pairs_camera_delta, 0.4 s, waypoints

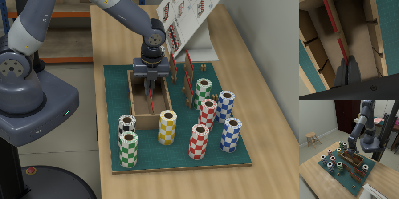R -2 -29 1495, -6 77 64, 99 -2 12, 2. Base. Camera 1861, 6 -77 -63

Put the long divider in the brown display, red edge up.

position x=+0 y=+0 z=+1 grip=+13 | base forward=+0 left=+0 turn_left=+0.0
